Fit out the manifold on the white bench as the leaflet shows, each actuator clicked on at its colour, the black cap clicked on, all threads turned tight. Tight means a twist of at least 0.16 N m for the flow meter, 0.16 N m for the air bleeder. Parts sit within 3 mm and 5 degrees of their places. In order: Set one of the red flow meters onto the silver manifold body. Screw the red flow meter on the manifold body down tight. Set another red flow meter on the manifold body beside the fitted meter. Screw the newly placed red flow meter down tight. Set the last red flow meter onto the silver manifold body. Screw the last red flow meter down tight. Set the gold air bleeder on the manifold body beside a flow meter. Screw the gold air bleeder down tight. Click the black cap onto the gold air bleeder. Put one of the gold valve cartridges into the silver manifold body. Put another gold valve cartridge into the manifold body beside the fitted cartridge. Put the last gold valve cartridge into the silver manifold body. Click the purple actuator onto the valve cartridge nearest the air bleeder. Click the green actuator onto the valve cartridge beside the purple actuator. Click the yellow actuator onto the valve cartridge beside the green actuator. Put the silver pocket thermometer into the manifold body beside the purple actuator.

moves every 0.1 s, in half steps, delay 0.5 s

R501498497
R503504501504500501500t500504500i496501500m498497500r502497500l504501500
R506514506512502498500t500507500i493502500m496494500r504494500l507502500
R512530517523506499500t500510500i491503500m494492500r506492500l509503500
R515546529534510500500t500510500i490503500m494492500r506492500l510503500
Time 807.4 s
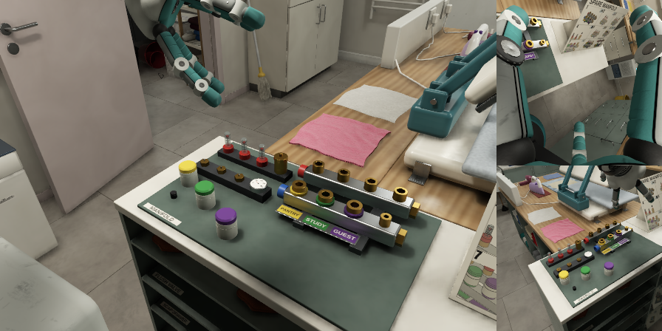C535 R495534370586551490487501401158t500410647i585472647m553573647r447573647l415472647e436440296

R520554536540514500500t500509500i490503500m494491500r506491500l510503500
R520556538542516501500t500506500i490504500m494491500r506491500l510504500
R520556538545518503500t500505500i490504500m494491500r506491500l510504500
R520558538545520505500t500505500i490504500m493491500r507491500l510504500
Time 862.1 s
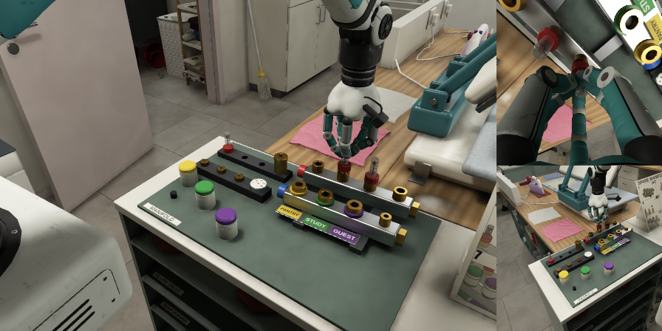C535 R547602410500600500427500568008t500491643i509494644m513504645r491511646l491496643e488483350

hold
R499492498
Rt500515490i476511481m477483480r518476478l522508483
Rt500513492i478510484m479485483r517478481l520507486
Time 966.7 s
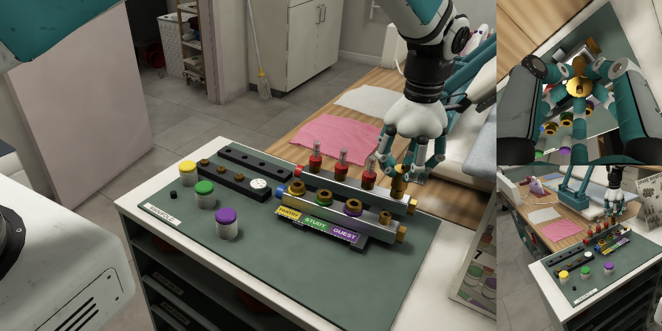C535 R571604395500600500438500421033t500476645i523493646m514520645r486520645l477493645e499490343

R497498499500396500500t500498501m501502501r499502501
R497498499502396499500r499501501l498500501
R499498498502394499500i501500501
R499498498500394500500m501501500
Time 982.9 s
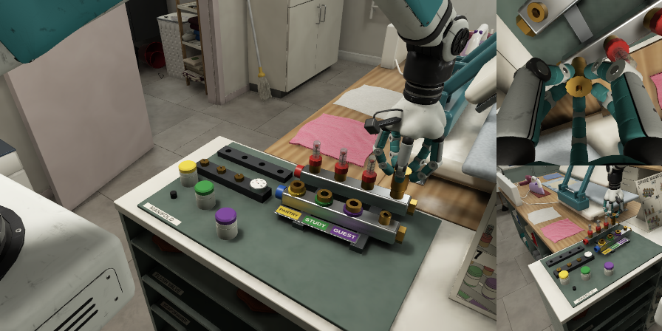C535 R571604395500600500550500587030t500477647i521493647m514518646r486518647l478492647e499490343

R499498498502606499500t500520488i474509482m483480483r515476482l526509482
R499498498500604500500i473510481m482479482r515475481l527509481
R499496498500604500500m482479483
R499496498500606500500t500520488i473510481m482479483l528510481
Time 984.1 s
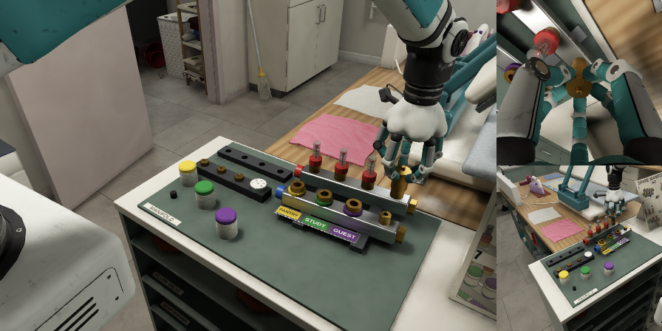C535 R571605395499600500565500424026t500479645i519494645m513516645r488518645l480493645e500491343

Rm478480481r512471479l530506480
Ri472514479l530505480
hold
hold
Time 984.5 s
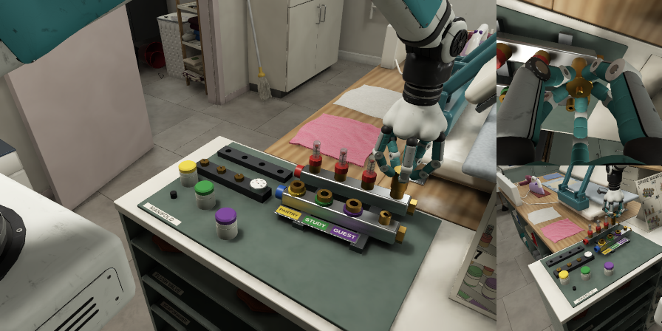C535 R571605395500600500519500402026t500479645i519492645m515516645r490519645l480495645e500490343

Ri473515479m477481481r511470479l530505480
hold
R499494498
hold
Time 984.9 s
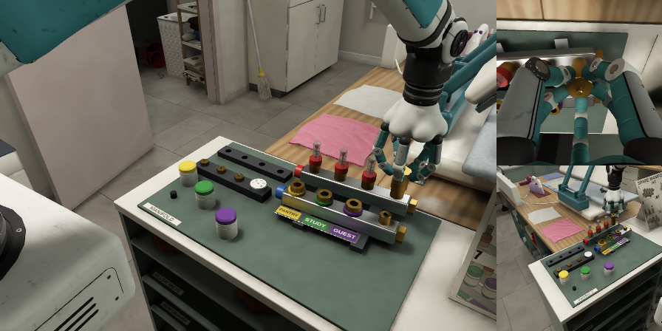C535 R571605395500600500500500400026t500479645i519492645m515515645r490519645l480495645e500491343

hold
Rt500513493i482509489m487487490r507480489l520503489
Rt500502499i497502499m497498499r501496499l504501499
Rt500499500i501500500m500501500r500501500l499500500
R499494498
Rt500500499i500500499m500500499r500500499
Rt500500499i501500499m500500499r499500499l500499499
Rt500496499i504499499m502503499r498502499l498498499
Rt500494500i506499500m503506500r495503500l496497499
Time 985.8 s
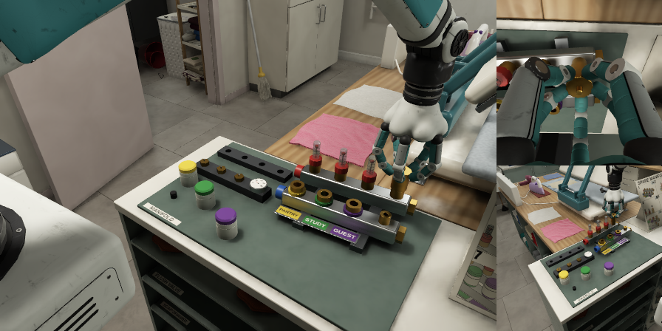C535 R571605395500600500499500400029t500478646i520491646m515516646r489520646l478495646e500490343

Rt500494501i506499501m502506501r495503501l495497500
Rl496498501
Rm500502501r498501501
Rm500501501
Rt500500501i501501501l500500501
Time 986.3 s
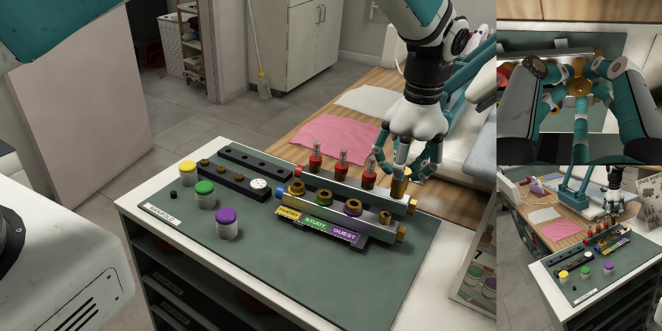C535 R571604395500600500499500400034t500475645i523491645m516518644r488522645l476493645e500490343

hold
R497488499r499500500
R497468499
R493448498500496500500t500503500i497501500m498499500r501498500l503501500
R479434500500484500500t500506500i494502500m497497500r503496500l505502500
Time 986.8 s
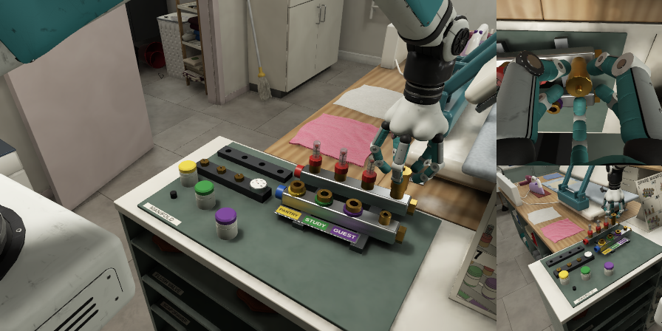C535 R571604395500600500499500400044t500470646i528491646m518524646r483524646l471491646e500490343

R456438505500468500500
R422468512500450500500t500506500i494502500m497496500r503496500l505502500
R399498513500440500500m497496500r503496500l505501500
R390514516500436500500
R390520516500436500500t500503499i495501498m498497499r502497499l504501498
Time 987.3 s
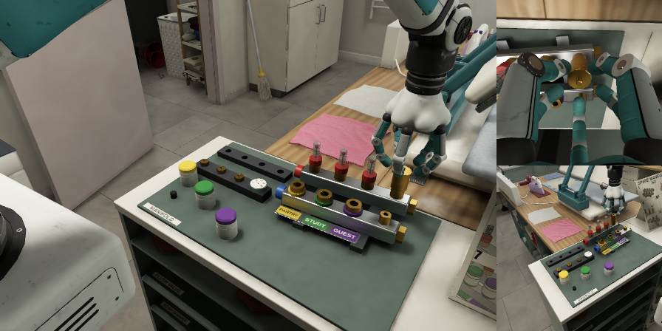C535 R570597395500600500501500400042t500472647i527491647m517523646r483524646l473491647e497484341

R391522513499436503500t500500499i499500500m499498500r501498500l501500500
R391522513499436503500
R392522515501436502500t500499501
R392522515500436500500t500500501i501500500
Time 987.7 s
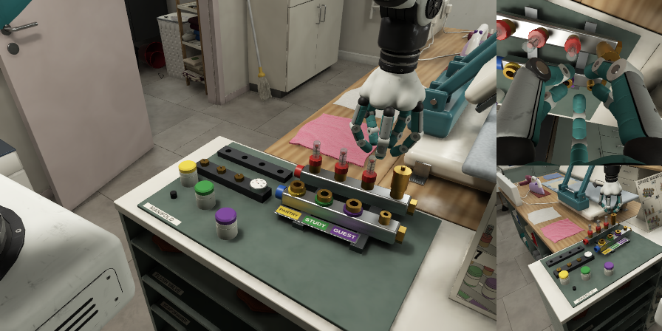C535 R556592397500600500532500405031t500478647i522493647m514520646r486520647l478493647e489475341

R391520513500436500500
R391520513501436502500
R393520512501436502500
R393522514501436502500
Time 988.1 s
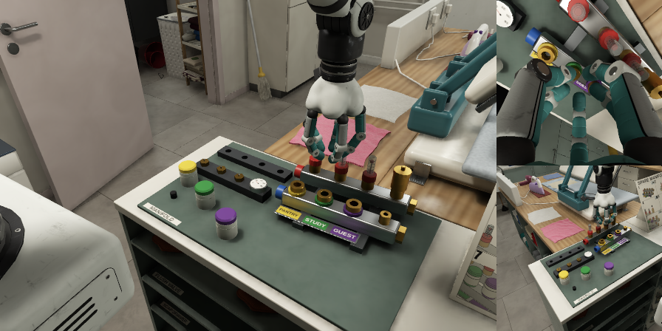C535 R530597401500600500577500436026t500479646i519494647m513517646r488517647l480493647e477467344

R393522514501436502500
R393522514500436500500
R393520512500436500500
R391520513501436502500
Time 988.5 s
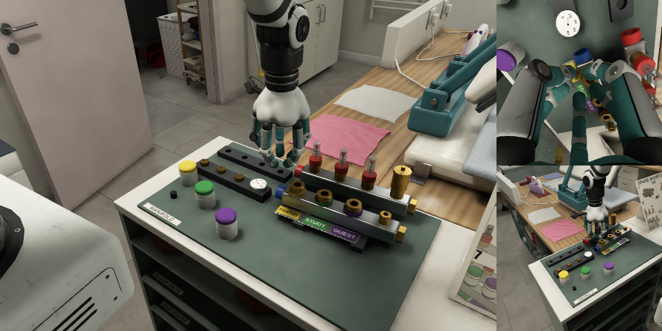C535 R509601404501600500596499473026t500479647i520494647m513517646r488517647l480493647e470464347

R393522514501436502500
R397522513501436502500
R407518512501436502500
R426514506501442502500
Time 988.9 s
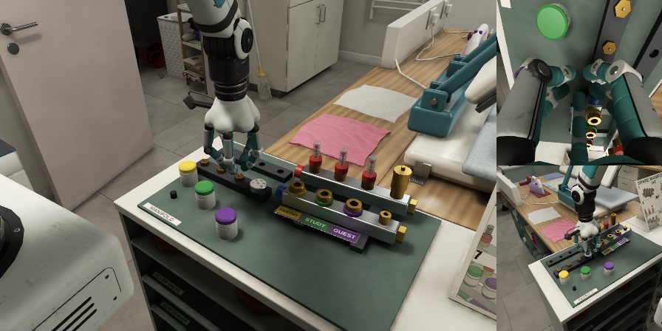C535 R483607408501600500597499526026t500479647i520494647m513517646r488517647l480493647e457463352

R455508504501454502500
R479502500501468502500
hold
hold
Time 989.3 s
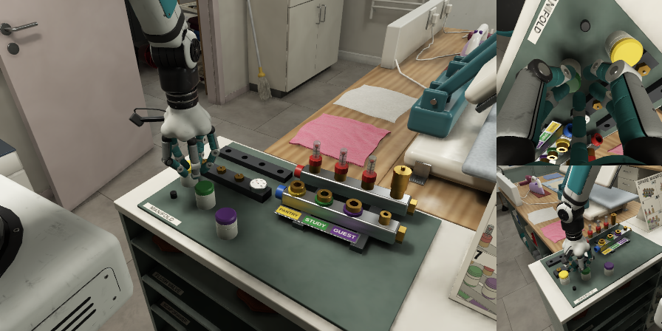C535 R461612412501600500574500568026t500479647i520494647m513517646r488517647l480493647e447465357

hold
R501498497500500500500
hold
R499516498
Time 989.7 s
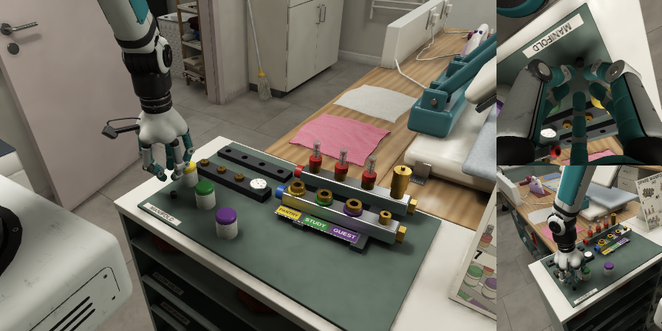C535 R452614413500600500549500587026t500479647i520494647m513517646r488517647l480493647e444465358

R499538498
R501552497
R501554497t500502500i499500500m499500500r501499500l502501500
R501544496t500505500i495501500m497497500r503496500l505502500
R499530498t500506500i492502500m495494500r505494500l505502500
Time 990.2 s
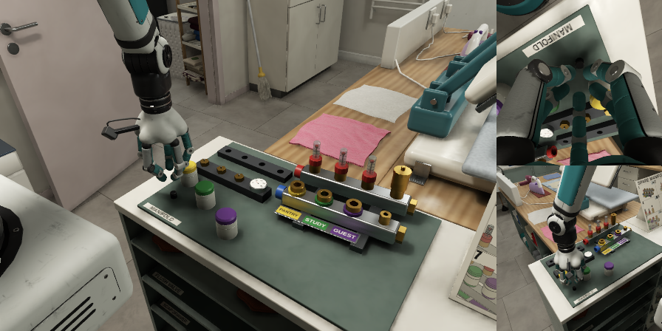C535 R452614413500600500549500587026t500479647i520494647m513517646r488517647l480493647e444466359

R501514497t500506500i495502500m494492500r503496500l506502500
Rt500506500i494502500m497496500r503495500l506502500
Rt500503498i496502498m498497498r502497498l504501498
Rt500513491i482506488m490486488r511485488l517506488
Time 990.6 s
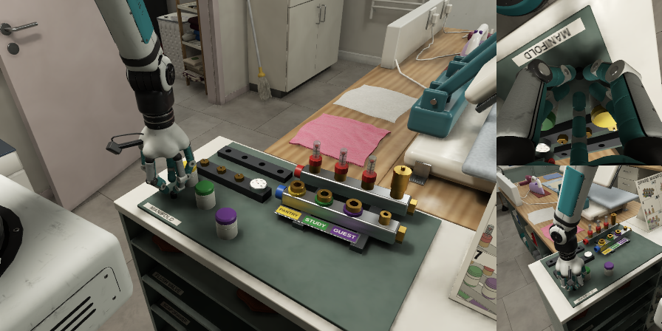C535 R452624413500600499550501587025t500480647i520494647m513517646r488517647l480493647e445472364

Rt500519487i474508480m484478480r516478480l525508480
R499498498t500514491i480506486m488483486r513483486l519506486
Rt500516490i478508484m486481484r514481484l521507485
Rt500517489i477508483m486480483r515480483l522507484
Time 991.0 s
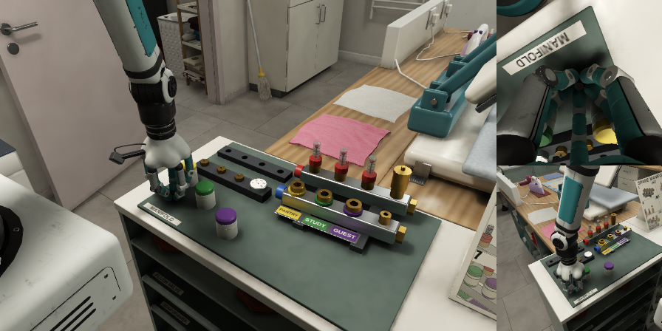C535 R452628413500600500550500587013t500486648i514495647m508512647r491512647l486496648e445475366

hold
Rm486479483
hold
R503500497
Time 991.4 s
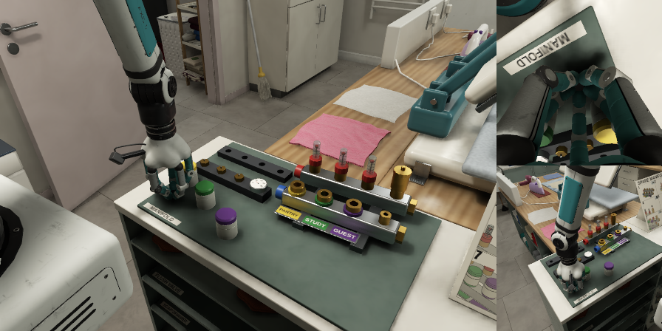C535 R452628413500600500550500587009t500488646i512496646m507511645r492510646l488496645e445475367

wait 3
R499474496i477509483
R501450497
R510430497
R525422492
R553430490t500518488i475509481m485478481r517479481l524508483
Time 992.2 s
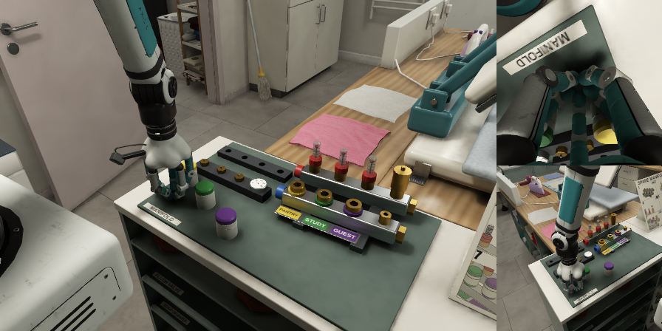C535 R452629413500600500550500587009t500488646i512496646m507510645r493510645l488496645e445475367

R582446487t500521485i472510477m483475477r519476477l527509479
R602464483t500523484i469511474m482473474r520474474l530510476
R609474481t500524483i468512472m481472472r521472472l531510474
R611482480t500524482i468512471m481471471r521472471
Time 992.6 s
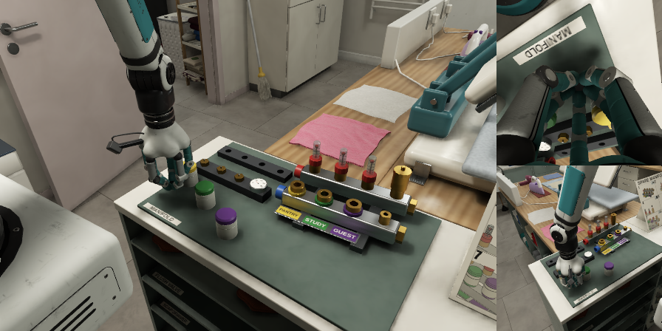C535 R453618413500600500549500587009t500488646i512496646m507510645r492510645l488496645e445466359

R612482482
R611482480t500522484i470511474m482473474r519475474l528509477
R611480480t500523484i469512473m481472473r520473473l529509476
R611482480t500518488i475510480m485477480r517478480l523507483
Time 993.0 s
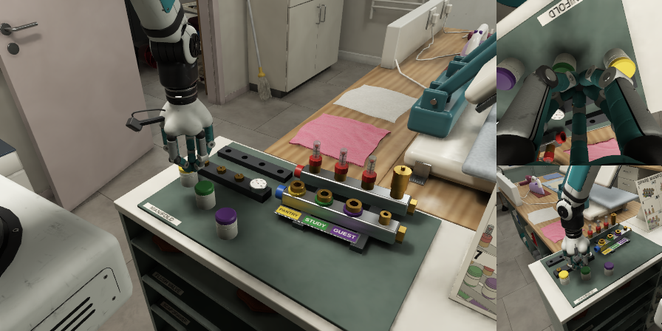C535 R468608411499600500550500587009t500488645i511496646m507510645r493510645l489496645e452462353

R612482482t500520487i473511478m484475478r518477478l525508481
R612482482t500517489i476510481m486478481r516479481l522507484
R611480480
R611480480t500518488i474510480m485477480r517478480l523508483
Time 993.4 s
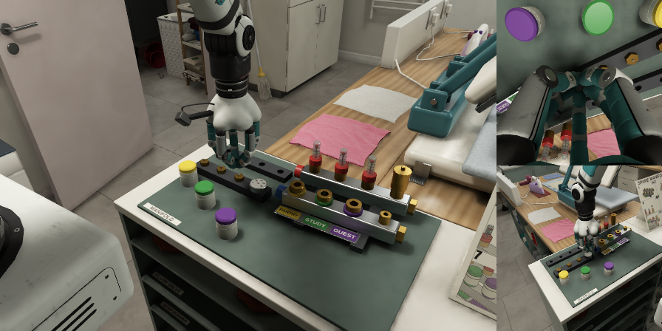C535 R495604406499600500549500587008t500488645i511496645m507510645r493510645l489497645e465463348

R611482480t500517489i476510482m486478482r516480482l522507485
R610482483
R610482483
R610480483
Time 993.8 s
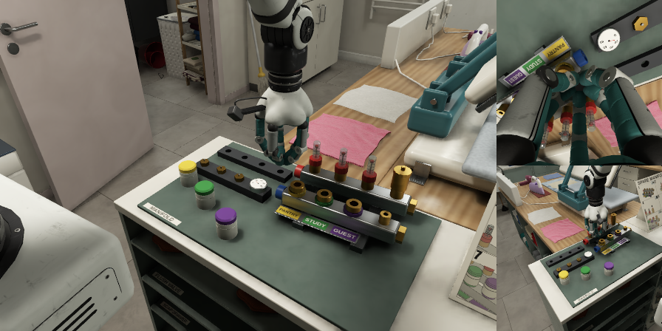C535 R516601403499600500549500587009t500488645i512496646m507510645r493510645l489496645e473466346

R609480481
R599482482
R583486485
R556490491t500519487i473511478m484476478r518477478l525508481
